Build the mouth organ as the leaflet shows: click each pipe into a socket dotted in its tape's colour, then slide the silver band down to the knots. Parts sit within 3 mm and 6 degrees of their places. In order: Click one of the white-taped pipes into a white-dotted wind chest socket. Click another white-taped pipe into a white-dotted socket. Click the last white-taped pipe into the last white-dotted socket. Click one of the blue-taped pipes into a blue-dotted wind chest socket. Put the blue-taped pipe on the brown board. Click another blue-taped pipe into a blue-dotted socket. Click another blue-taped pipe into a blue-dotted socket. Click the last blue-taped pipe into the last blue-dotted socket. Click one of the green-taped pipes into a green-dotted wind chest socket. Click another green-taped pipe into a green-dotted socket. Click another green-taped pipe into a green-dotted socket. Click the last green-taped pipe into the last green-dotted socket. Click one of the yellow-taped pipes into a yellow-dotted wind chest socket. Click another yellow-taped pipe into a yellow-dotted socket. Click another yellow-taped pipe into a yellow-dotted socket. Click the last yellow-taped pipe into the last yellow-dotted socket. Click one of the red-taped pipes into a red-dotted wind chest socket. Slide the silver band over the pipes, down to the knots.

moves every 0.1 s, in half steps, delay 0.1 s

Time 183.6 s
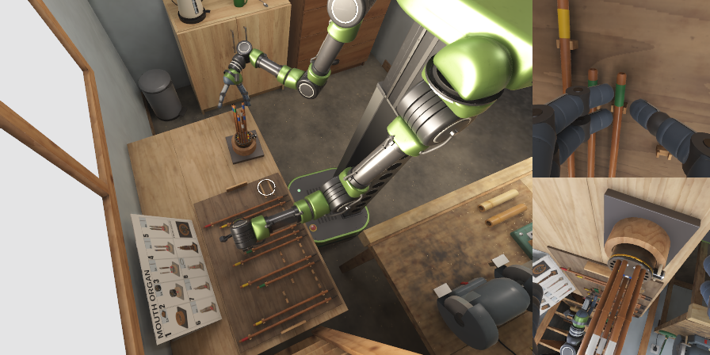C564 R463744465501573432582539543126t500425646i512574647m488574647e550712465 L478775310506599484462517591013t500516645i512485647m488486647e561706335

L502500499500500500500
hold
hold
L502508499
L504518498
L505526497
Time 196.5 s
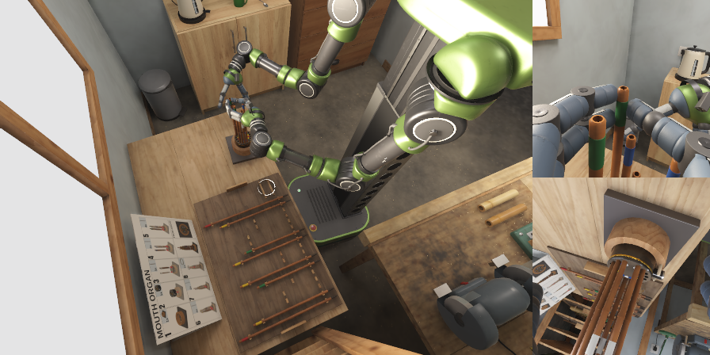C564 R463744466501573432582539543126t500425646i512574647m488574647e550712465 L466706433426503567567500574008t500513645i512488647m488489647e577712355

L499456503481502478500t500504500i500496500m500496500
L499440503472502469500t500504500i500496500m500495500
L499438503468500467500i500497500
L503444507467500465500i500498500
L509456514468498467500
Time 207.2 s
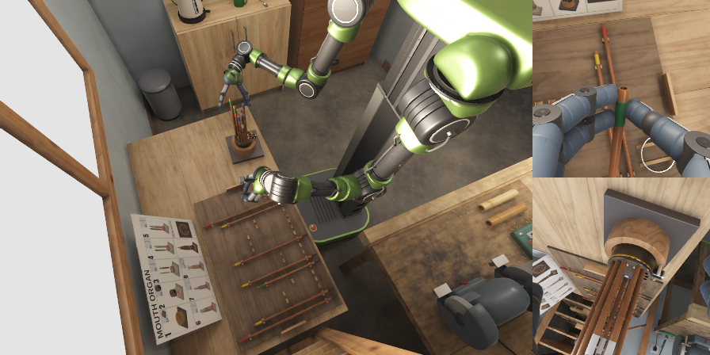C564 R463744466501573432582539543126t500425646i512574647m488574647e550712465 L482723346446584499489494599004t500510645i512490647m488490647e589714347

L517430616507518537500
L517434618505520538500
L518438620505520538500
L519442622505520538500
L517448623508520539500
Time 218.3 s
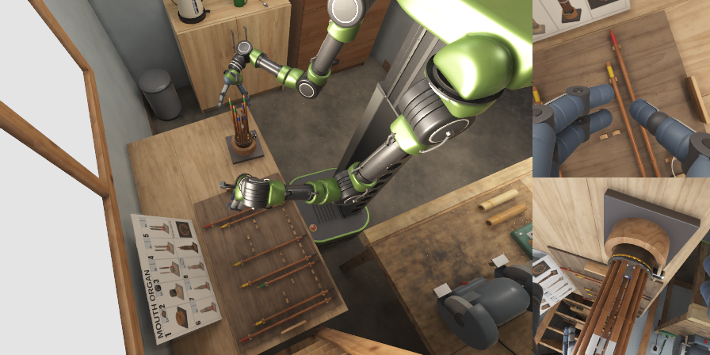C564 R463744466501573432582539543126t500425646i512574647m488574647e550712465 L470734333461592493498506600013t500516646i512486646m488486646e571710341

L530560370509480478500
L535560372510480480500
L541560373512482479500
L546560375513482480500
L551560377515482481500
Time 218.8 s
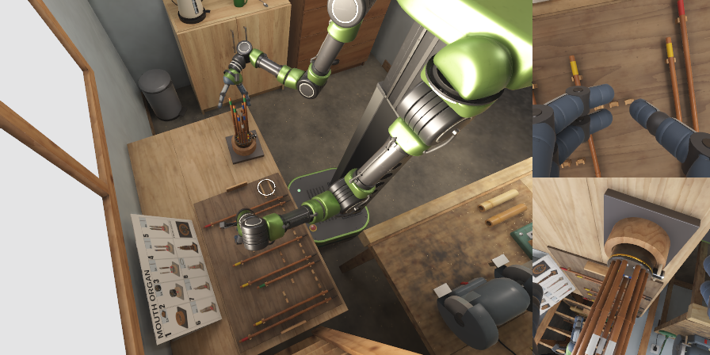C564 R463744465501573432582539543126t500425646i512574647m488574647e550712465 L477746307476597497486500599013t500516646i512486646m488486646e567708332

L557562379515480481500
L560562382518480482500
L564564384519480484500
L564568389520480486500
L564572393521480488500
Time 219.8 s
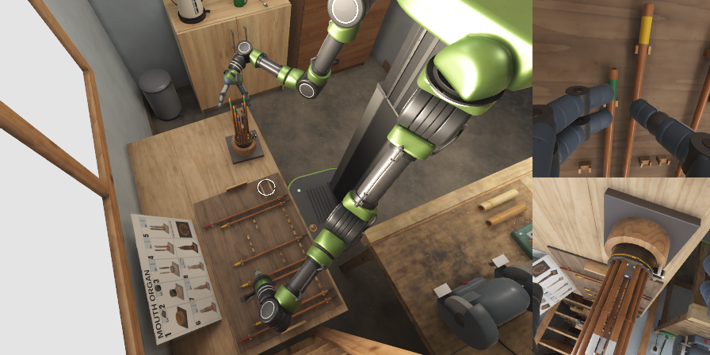C564 R463744465501573432582539543126t500425646i512574647m488574647e550712465 L496773269493598517462482591013t500516646i512486646m488486646e561696307

L497514495499500498500
hold
hold
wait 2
L503498501
hold
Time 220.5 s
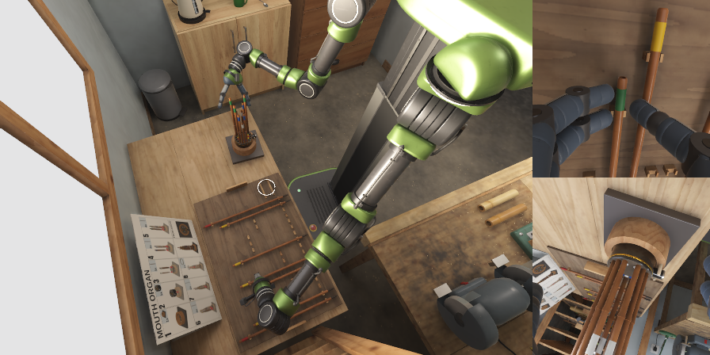C564 R463744465501573432582539543126t500425646i512574647m488574647e550712465 L496775268494598516462483591013t500516646i512486646m488486646e559694305

L503504501501500502500
L501514502
L500522504504500503500
L501528506
L501526506
L500520504
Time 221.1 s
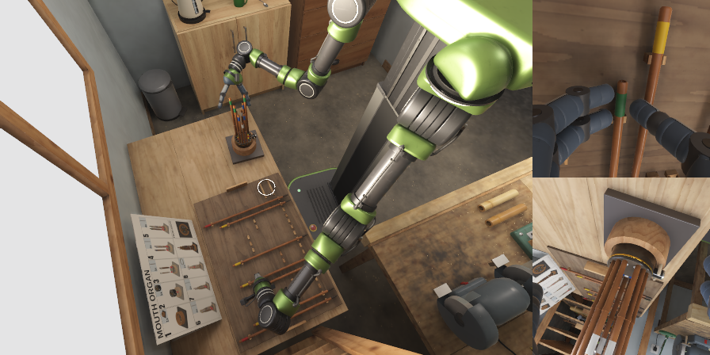C564 R463744465501573432582539543126t500425646i512574647m488574647e550712465 L495779269493598518462481591013t500516646i512486646m488486646e557692303

L502512504
hold
hold
hold
hold
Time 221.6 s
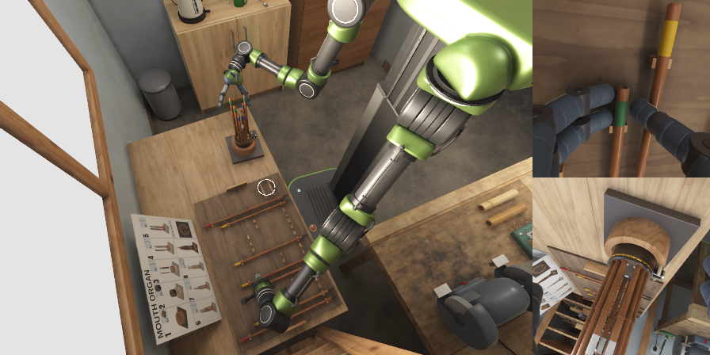C564 R463744465501573432582539543126t500425646i512574647m488574647e550712465 L495781269492598518462481591013t500516646i512486646m488486646e557691302

hold
L501498502
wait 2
L501500502t500495500i500504500m500505500
hold
Lt500495500i500504500m500505500
L502498504t500499500i500504500m500501500
L502490504t500496498i500502499m500503498
L502482504t500490496i500506498m500507497
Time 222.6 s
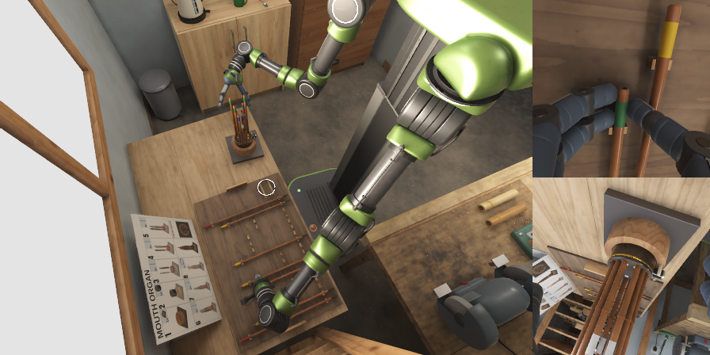C564 R463744465501573432582539543126t500425646i512574647m488574647e550712465 L495781269492598518462481591007t500512646i512489647m488488647e557691302

L501468502t500485493i500510495m500512495
L504460503i500511495m500513495
L503466501i500512495
Lt500489495i500510496m500511496
Lt500491496i500508497m500509496
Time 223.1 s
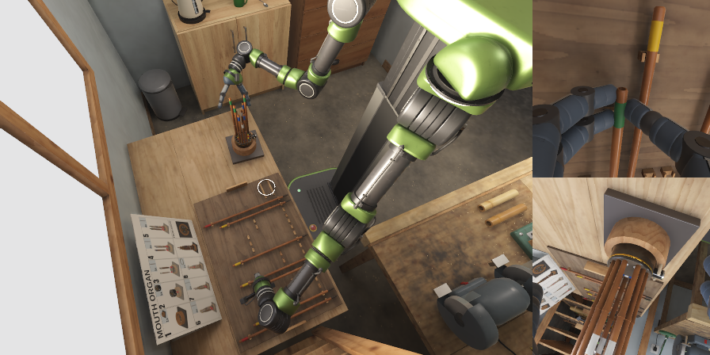C564 R463744465501573432582539543126t500425646i512574647m488574647e550712465 L495776269492598518462481591004t500510645i512489646m488489647e559694305

hold
Lm500510496
hold
L501492502496500500500
L502484504491502500500
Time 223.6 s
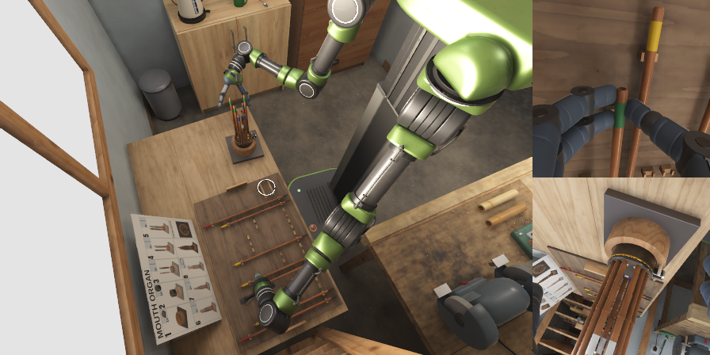C564 R463744465501573432582539543126t500425646i512574647m488574647e550712465 L495775269492598518462481591004t500510645i512489646m488489647e559695305

L498468510486502503500
L496446520481504507500
L492424535477506511500
L490408552475506517500i500509496
L485402570477506520500t500489496i500510496m500511496
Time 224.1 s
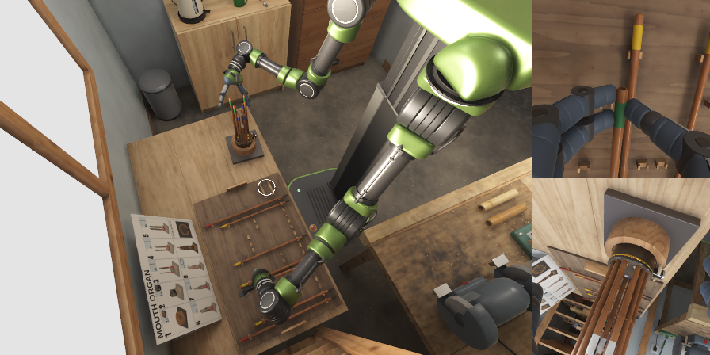C564 R463744465501573432582539543126t500425646i512574647m488574647e550712465 L494764273488599505466491593004t500510645i512489646m488489647e566703317

L481398585478506524500t500488494i500511495m500512495
L478400597481506525500t500487494i500512495m500513495
L479402604484508526500
L480406610489508528500
L483408615490508529500
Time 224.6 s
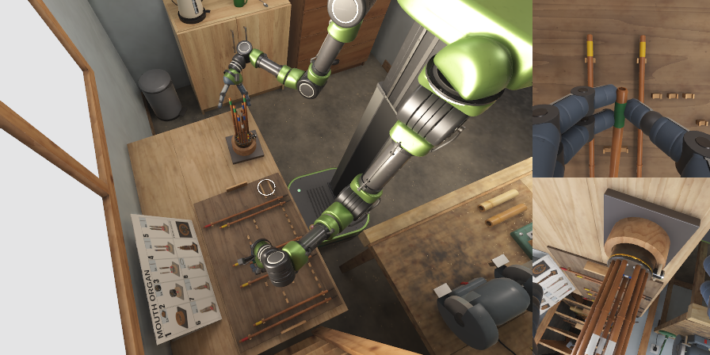C564 R463744465501573432582539543126t500425646i512574647m488574647e550712465 L489744292471595492471499596004t500510645i512489646m488489647e576710332

L484414619492508529500
L486416622494508529500
L487420624497508530500
L490424625497510530500
L492428626498510532500
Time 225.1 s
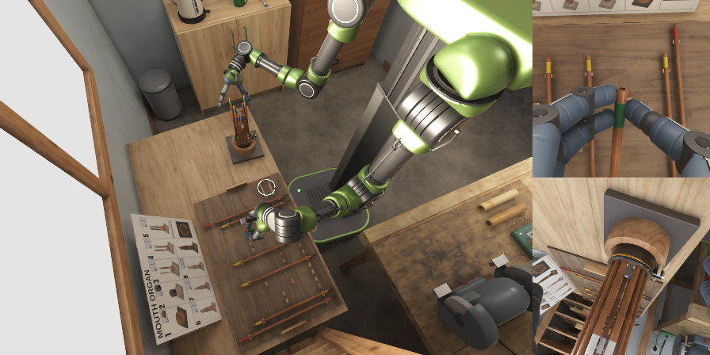C564 R463744465501573432582539543126t500425646i512574647m488574647e550712465 L485728316452587490476498597004t500510645i512489646m488489647e586713343

L493430628498512532500
L496432629501512533500
L497436631502514532500
L499440631503514534500
L501442631503516534500
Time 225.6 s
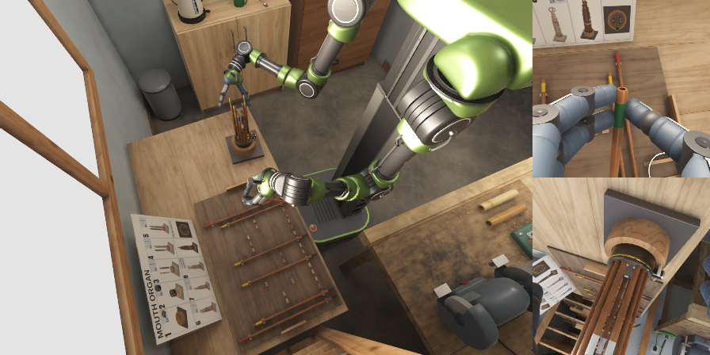C564 R463744466501573432582539543126t500425646i512574647m488574647e550712465 L484714343433574494485495599004t500510645i512489646m488489647e597714349

L504446632503518534500
L505450633504518536500
L507454632504520536500
L507458634505522538500
L509462633505524538500
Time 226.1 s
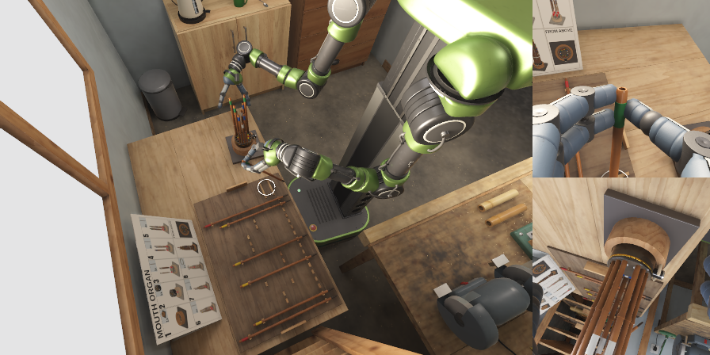C564 R463744466501573432582539543126t500425646i512574647m488574647e550712465 L484704370417556504499491600004t500510645i512489646m488489647e607713348

L509468633505524538500
L511474633505524538500
L511478633505526538500
L513484632503528538500t500488495m500514494
L512490630503530538500
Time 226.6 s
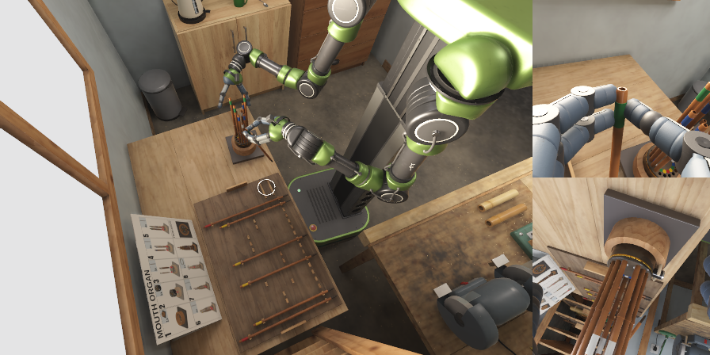C564 R463744466501573432582539543126t500425646i512574647m488574647e549712465 L485697398408533521518490598004t500510645i512489646m488489647e610713344

L513496627501530539500
L511500624501530539500
L511504615500528536500
L509506600500526531500
L508508581500522527500
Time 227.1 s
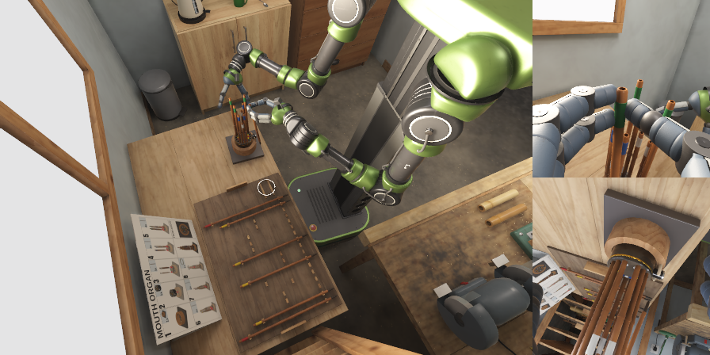C564 R463744466501573432582539543126t500425646i512574647m488574647e549712465 L487697420408510537537496593004t500510645i512489646m488490647e607713343

L507508561501516520500t500490496i500510496m500511495
L507504541500512513500t500492497i500509496m500510495
L504502522
hold
Lm500509496
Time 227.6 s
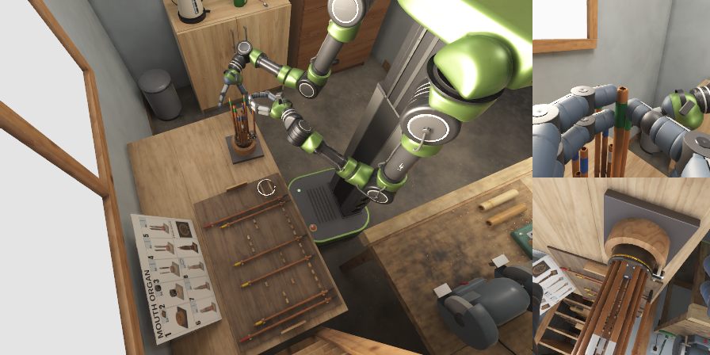C564 R463744466501573432582539543126t500425646i512574647m488574647e550712465 L488698431411500546546501589004t500511645i512489646m488490646e602714345

hold
hold
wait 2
L505500496
hold
hold
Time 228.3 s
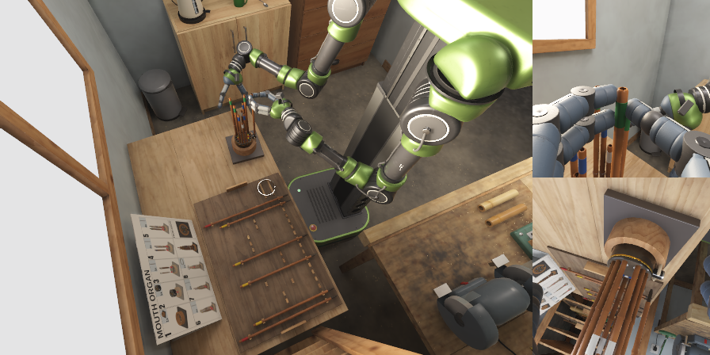C564 R463744466501573432582539543126t500425646i512574647m488574647e550712465 L488698431411500546546501589004t500511645i512489646m488490646e602714345

hold
hold
L489500492
L480500485
L471500481
L468502480
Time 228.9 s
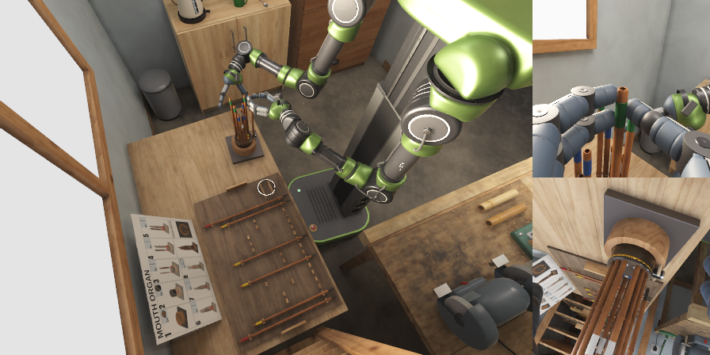C564 R463744466501573432582539543126t500425646i512574647m488574647e550712465 L485698430411500546546501589004t500511645i512489646m488490646e601714346

L473502482
L480500485
L489502492
L496504495
L501504497
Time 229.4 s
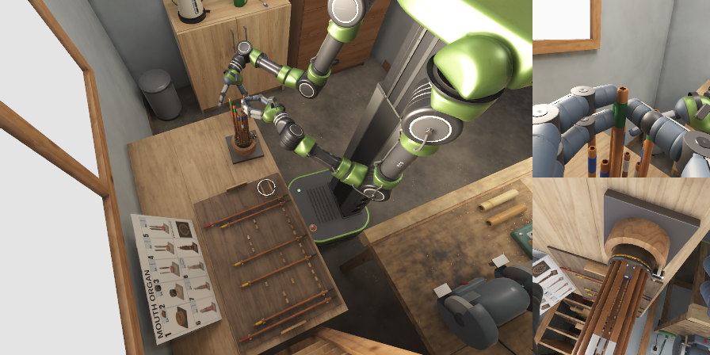C564 R463744466501573432582539543126t500425646i512574647m488574647e550712465 L481699427411500546546501589004t500511645i512489646m488490646e599714348

hold
hold
L504502498
L506504499
L506508499
L504510498
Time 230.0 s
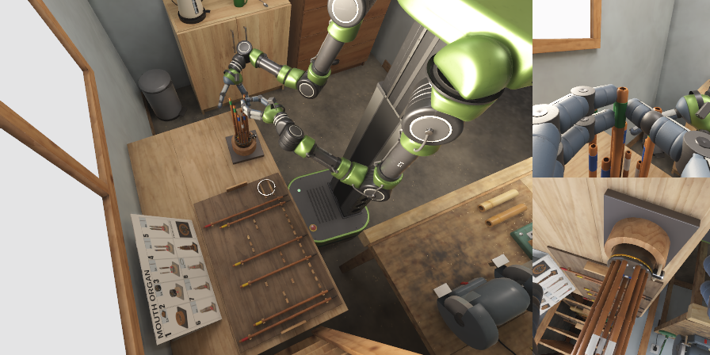C564 R463744466501573432582539543126t500425646i512574647m488574647e550712465 L481700427411500546546501589004t500511645i512489646m488490646e599714347

hold
hold
hold
hold
L504506498
L504516498
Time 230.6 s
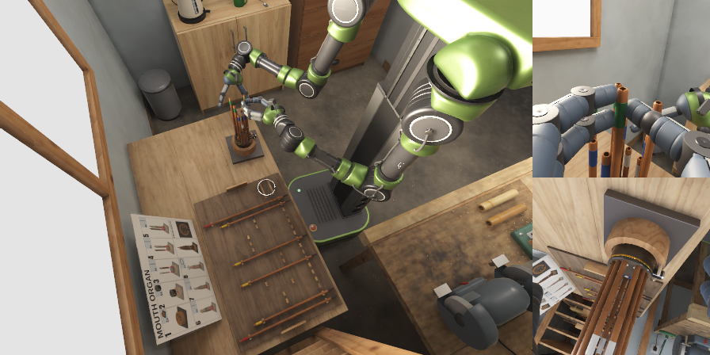C564 R463744466501573432582539543126t500425646i512574647m488574647e550712465 L481701427411500546546501589004t500511645i512489646m488490646e599714347

L504524498
L502526499
L503522501
L503516501
hold
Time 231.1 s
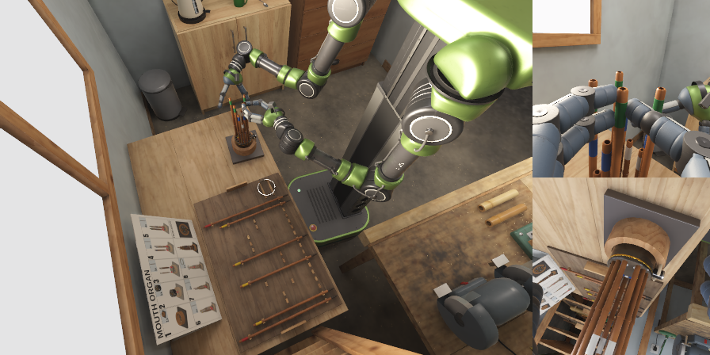C564 R463744466501573432582539543126t500425646i512574647m488574647e550712465 L481706427411500546546501589004t500511645i512489646m488490646e600714347

L504504498
hold
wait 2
L502498499t500494497i500507497m500507497
Lt500498499i500502499m500502499
L502496499t500501500i500499500m500499500
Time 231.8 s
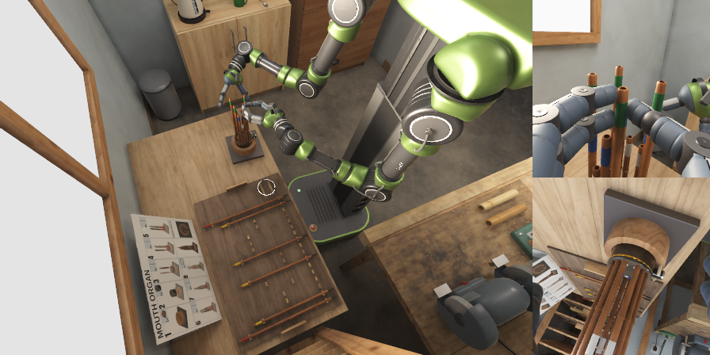C564 R463744466501573432582539543126t500425646i512574647m488574647e550712465 L481706427411500546546501589005t500511645i512489646m488490646e600714347

L502492499499500498500t500502500i500498500m500498500
L501474502494500487500t500503500i500497500m500497500
L499456503487500473500t500504500i500496500m500496500
L498440501482500462500t500505500i500496500m500496500
L498438501478498455500
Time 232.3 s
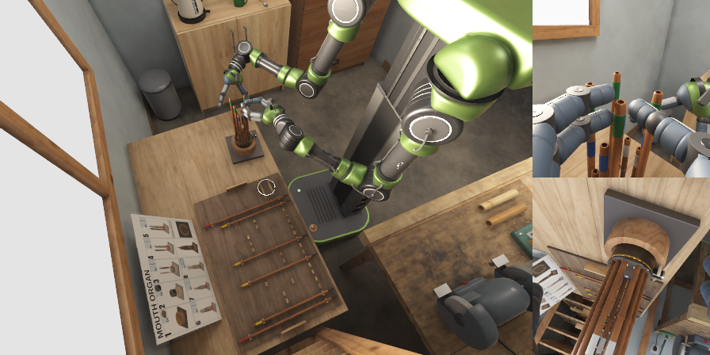C564 R463744466501573432582539543126t500425646i512574647m488574647e550712465 L481701428412513547547501588014t500516645i512485646m488485647e597714349

L498444505477498453500t500502500m500498500
L502456513478498455500
L506474517484498468500
L511488519
L511502514
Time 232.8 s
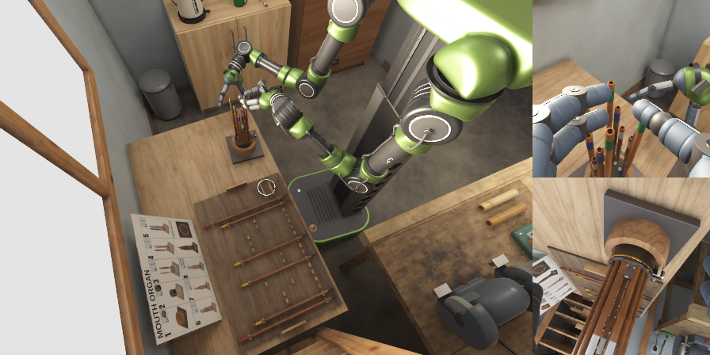C564 R463745466501573432582539543126t500425646i512574647m488574647e550712465 L481694431419541542546500589018t500518645i512483646m488483647e585713355

L510510506
L504520500
L504528498
L502530499
L502526499
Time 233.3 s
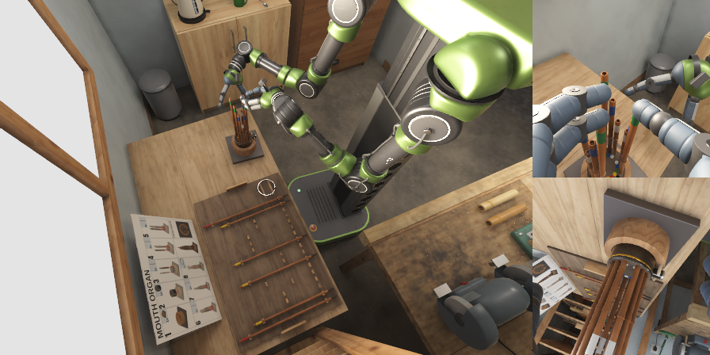C564 R463744466501573432582539543126t500425646i512574647m488574647e550712465 L482697432419541542546500589017t500518645i512483646m488484646e586713355

L504524500
L504520500500500496500
L502498499m500497502
L500480500
L500476500m500496502
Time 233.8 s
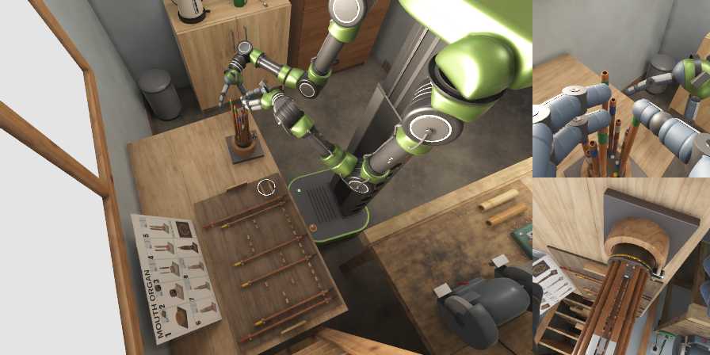C564 R463744465501573432582539543126t500425646i512574647m488574647e549712465 L482697432419542542546501589018t500518645i512483646m488483646e586713355

hold
Lm500499500
Lm500501499
hold
Lm500501500
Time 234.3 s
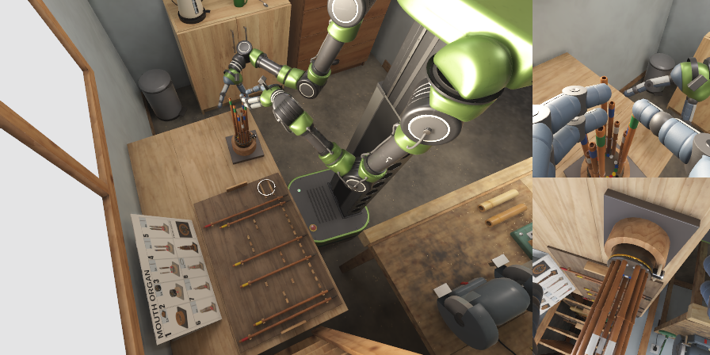C564 R463744466501573432582539543126t500425646i512574647m488574647e550712465 L482695432419542542546500589018t500518645i512483646m488482647e585713355

L504494494t500499500m500501500
L508486485499498498500t500494498i500504499m500504499
L508488467498496492500t500498500i500501500m500502500
L500498449497490484500t500493498i500505499m500505499
L486516429497486475500t500499500i500501500m500501500
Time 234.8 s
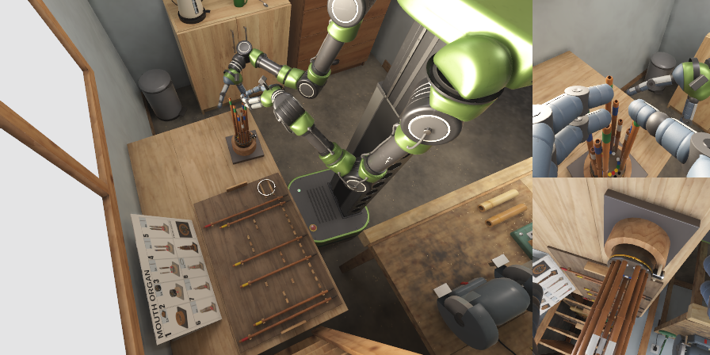C564 R463744466501573432582539543126t500425646i512574647m488574647e550712465 L482694428420545540544499590012t500514645i512486646m488485646e585713355

L470534415496482469500t500494498i500505499m500505499
L459548407496478464500t500503502i500499501m500499501
L454556400495476462500i500498501
L455560398495476462500
L458564396498476463500t500502500
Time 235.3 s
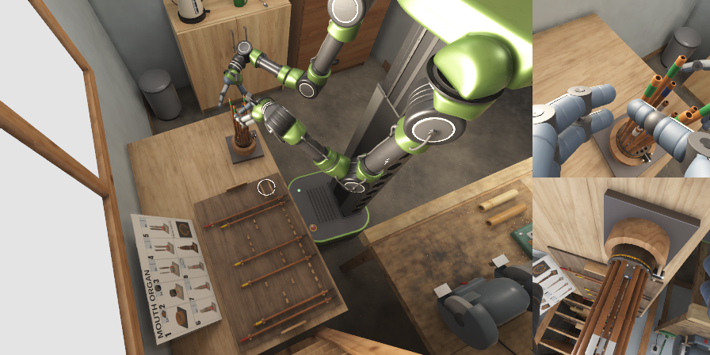C564 R463744466501573432582539543126t500425646i512574647m488574647e550712465 L474703409429565527530493595012t500515646i512486646m488486647e580712354

L460564395498476463500
L464564393500476462500
L465564390500476462500
L468564389500476464500
L470564388502476463500
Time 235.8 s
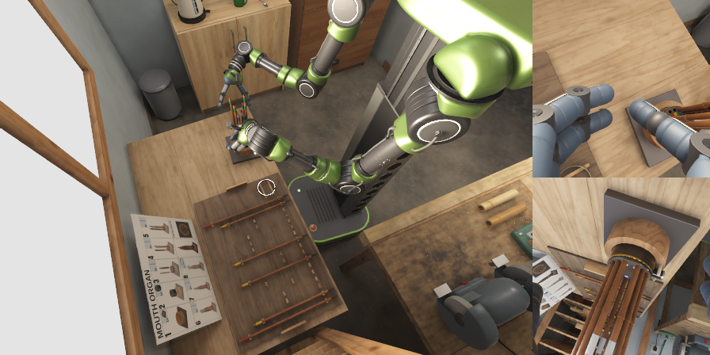C564 R463744466501573432582539543126t500425646i512574647m488574647e550712465 L466717388445581517512488599013t500515645i512486646m488486647e573711351

L474564388503474465500
L478564386503474465500
L482564384505476464500
L483564384506476466500
L485564383508476465500
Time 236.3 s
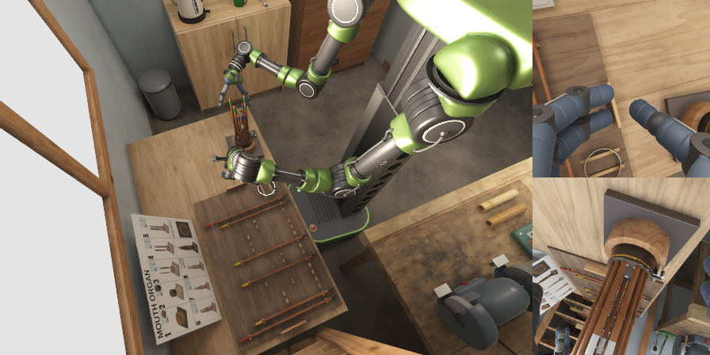C564 R463744466501573432582539543126t500425646i512574647m488574647e550712465 L462731365464593512491484598013t500515645i512486646m488486647e565709346

L487566382508476467500
L490566383508476467500
L491570385509476469500
L489574385510478471500
L485576396510480475500
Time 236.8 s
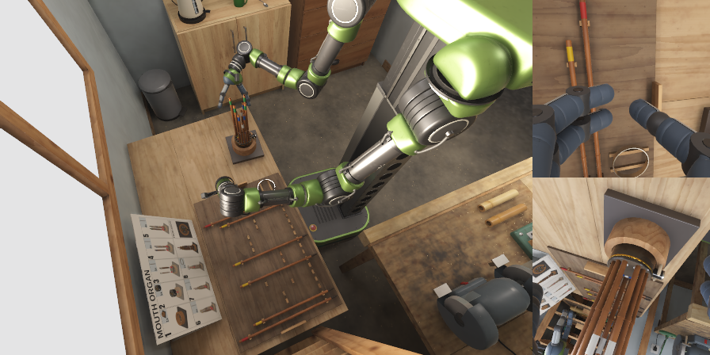C564 R463744466501573432582539543126t500425646i512574647m488574647e550712465 L459745341484598514471482594013t500515645i512486646m488486647e556704338

L482570413506484481500
L482560435503490488500
L483548457501494493500
L489534477
L495518489
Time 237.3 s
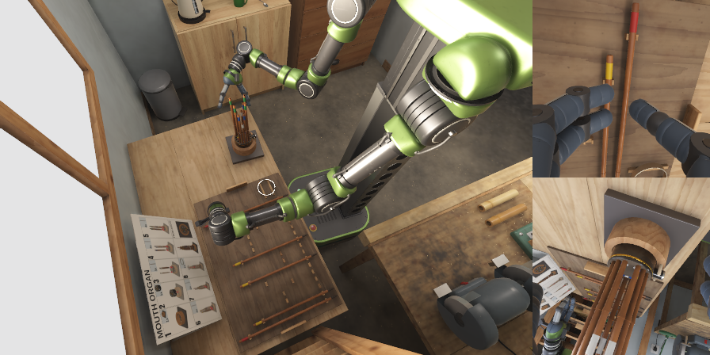C564 R463744465501573432582539543126t500425646i512574647m488574647e550712465 L455758328493598517463482591013t500515645i512486646m488486647e547698331

hold
L501500497
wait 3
L502502499
R502496499e498512501 L502510499e496510500
Re498524501 L503522501e496522500
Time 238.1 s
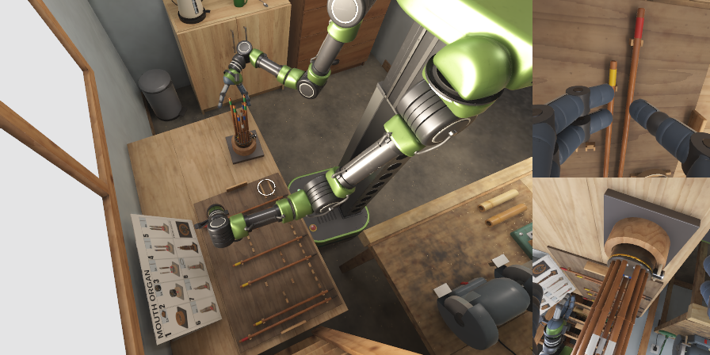C564 R463744465501573432582539543126t500425646i512574647m488574647e550712465 L455759328493598516462482591013t500515645i512486646m488486647e547698331

Re496536502 L503532501e497534499
Re496542502 L503538501e497540499
Re495546503 L502544499e497544499
Re493548503 L502546499e497546499
Re493548503 L502546499e497546499
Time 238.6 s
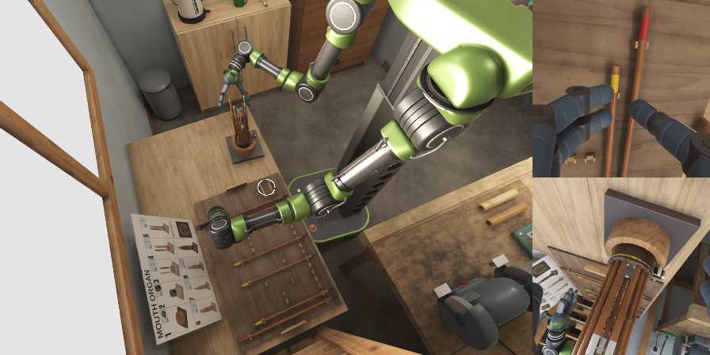C564 R463744465501573432582539543126t500425646i512574647m488574647e549718465 L455765328493598516462482591013t500515645i512486646m488486647e547704331

Re491544504 L502542499e497544499
R502500499e493538503 L502536499e497538499
Re493528503 L502528499e497528499
L503518501e497518499
hold
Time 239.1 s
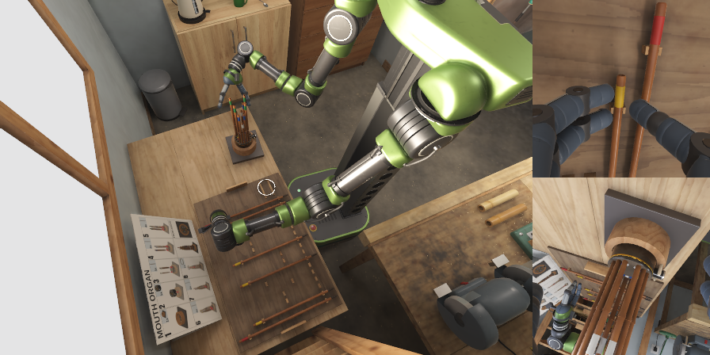C564 R463744465501573432582539543126t500425646i512574647m488574647e548728466 L455774328493598516462482591013t500515645i512486646m488486647e547714331

hold
hold
L502500499
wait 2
L502508499
L502518499502500499500
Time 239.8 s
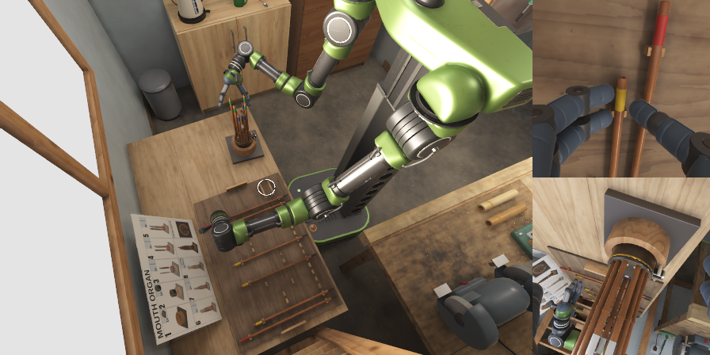C564 R463744465501573432582539543126t500425646i512574647m488574647e548728466 L455775328493598516462482591013t500515645i512486646m488486647e547714331

L501528502
L500530504
L500526504
L502518504
hold
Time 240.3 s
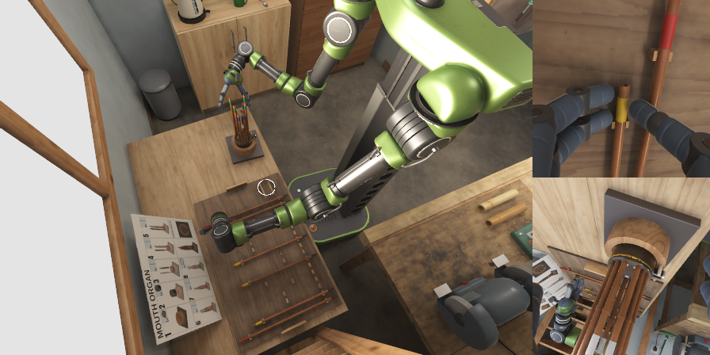C564 R463744465501573432582539543126t500425646i512574647m488574647e548728466 L454780328493598517462482591013t500515645i512486646m488486647e545713331

hold
hold
hold
L500500500t500496500i500505500m500505500
L500502500
Lt500496500i500505500m500506500
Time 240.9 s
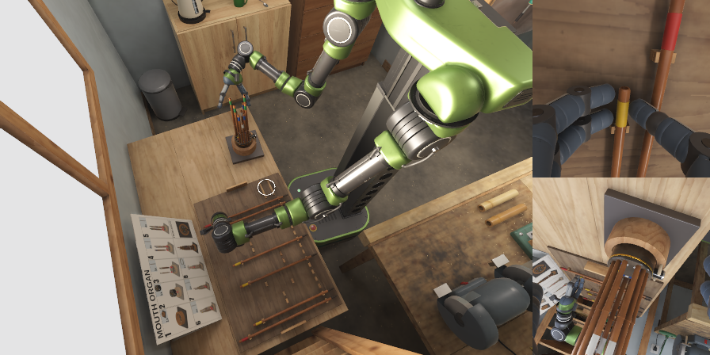C564 R463744465501573432582539543126t500425646i512574647m488574647e548728466 L454782329493598517462482591008t500513645i512488647m488489647e545713331

L502498499t500501500i500502500m500501500
L503492501t500495498i500504498m500504498
L503482501t500489495i500507496m500508496
L503468501t500484493i500510496m500511495
L502460499t500486493i500510496m500511495
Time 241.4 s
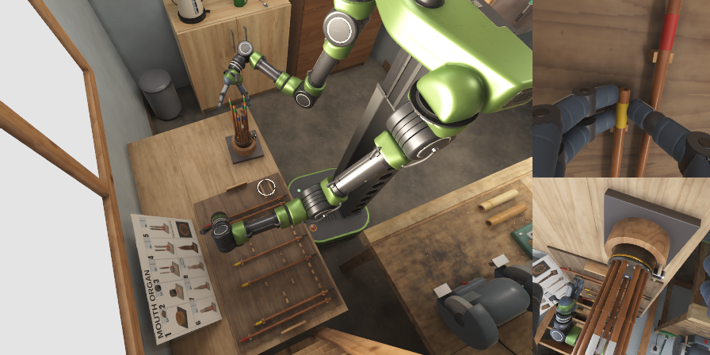C564 R463744465501573432582539543126t500425646i512574647m488574647e548728466 L454779329493598517462482591004t500511645i512490646m488490646e545714331

L504468498t500487494
L504480498
Lm500512495
hold
hold
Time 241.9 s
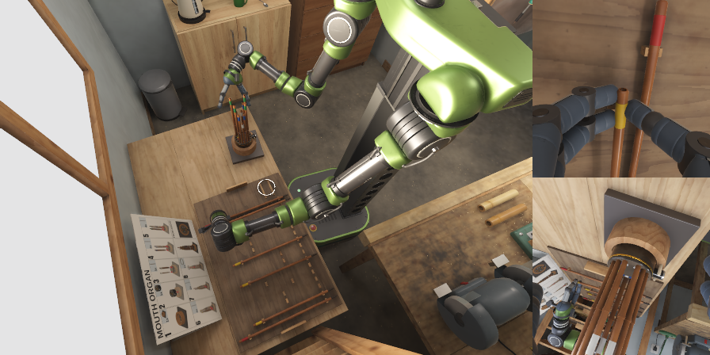C564 R463744465501573432582539543126t500425646i512574647m488574647e548728466 L454775329493598517462482591004t500511644i512490646m488490647e546714331

L501478502501502506500
L501454506501504511500
L500420513499506521500
L498394523498510528500
L498378537498512532500
L496372546499512534500
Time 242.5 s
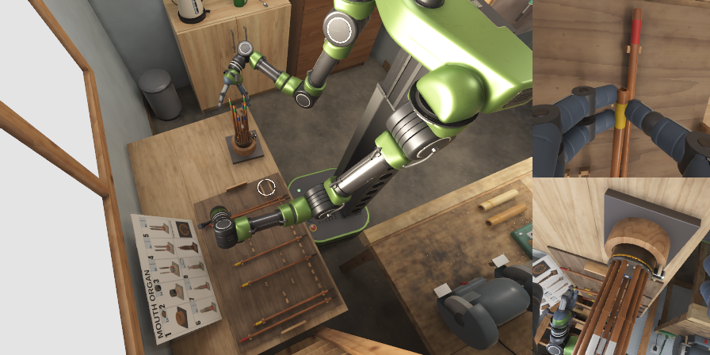C564 R463744465501573432582539543126t500425646i512574647m488574647e548728466 L453763331482597517468478592004t500511644i512490646m488490647e552718333

L496374555499512534500
L494376561499512534500
L497378566500514536500
L498382570500514536500
L501386575498514537500
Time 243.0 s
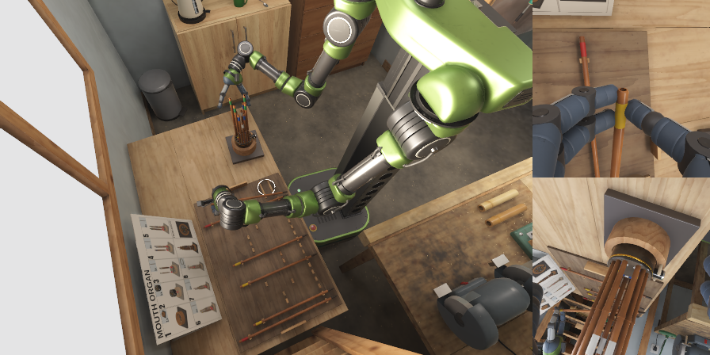C564 R463744465501573432582539543126t500425646i512574647m488574647e548728466 L452740341463591518481474595004t500511644i512490646m488490647e555720337

L502388577498514537500
L504390581499514538500
L505394584499514538500
L507398588499514538500
L510400589499514538500
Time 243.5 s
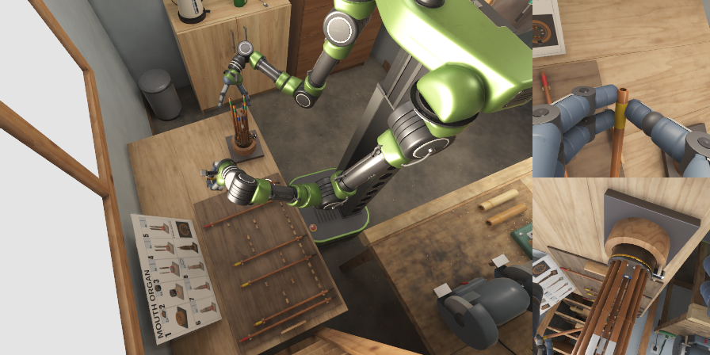C564 R463744465501573432582539543126t500425646i512574647m488574647e548728466 L451715359441578521499473596004t500511644i512490646m488490647e557722343

L511406592500514540500
L514410593498516541500t500489495i500511495
L516416597499516543500
L518422596499516543500
L519430598499516543500
